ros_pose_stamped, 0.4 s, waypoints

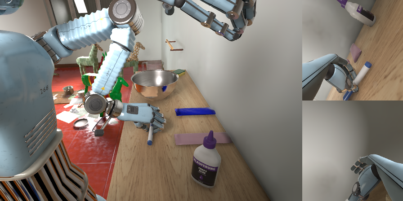R 555 -87 423, 36 69 -63, 81 -56 -14, 108, tips 16 23 126, 25 155 127, 7 155 127, -11 156 122, -28 156 103. L 450 101 19, 9 40 -91, -100 4 -8, 15, tips 15 -75 126, 25 -107 127, 6 -106 128, -11 -101 123, -28 -104 106. Camera 461 -409 426, -1 88 -48, 100 -1 -4
right_pose: {position: {x: 0.5549, y: -0.0872, z: 0.4234}, orientation: {x: -0.813, y: -0.392, z: -0.346, w: 0.255}}
right_gripper: {position: 0.1080}
right_thumb: {thumb_x: 0.0161, thumb_y: 0.0228, thumb_z: 0.1263}
right_index: {index_x: 0.0249, index_y: 0.1553, index_z: 0.1273}
right_middle: {middle_x: 0.0065, middle_y: 0.1551, middle_z: 0.1273}
right_ring: {ring_x: -0.0114, ring_y: 0.1558, ring_z: 0.1225}
right_little: {little_x: -0.0280, little_y: 0.1559, little_z: 0.1030}
left_pose: {position: {x: 0.4497, y: 0.1008, z: 0.0188}, orientation: {x: -0.682, y: 0.700, z: 0.118, w: 0.176}}
left_gripper: {position: 0.0152}
left_thumb: {thumb_x: 0.0155, thumb_y: -0.0747, thumb_z: 0.1261}
left_index: {index_x: 0.0247, index_y: -0.1067, index_z: 0.1272}
left_middle: {middle_x: 0.0064, middle_y: -0.1061, middle_z: 0.1276}
left_ring: {ring_x: -0.0111, ring_y: -0.1012, ring_z: 0.1226}
left_little: {little_x: -0.0279, little_y: -0.1040, little_z: 0.1061}

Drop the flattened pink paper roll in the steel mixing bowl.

left_pose: {position: {x: 0.4672, y: 0.0943, z: 0.0561}, orientation: {x: -0.646, y: 0.737, z: 0.120, w: 0.160}}
left_gripper: {position: 0.0772}
left_thumb: {thumb_x: 0.0166, thumb_y: -0.0396, thumb_z: 0.1279}
left_index: {index_x: 0.0248, index_y: -0.1391, index_z: 0.1274}
left_middle: {middle_x: 0.0065, middle_y: -0.1373, middle_z: 0.1287}
left_ring: {ring_x: -0.0111, ring_y: -0.1340, ring_z: 0.1239}
left_little: {little_x: -0.0280, little_y: -0.1394, little_z: 0.1066}
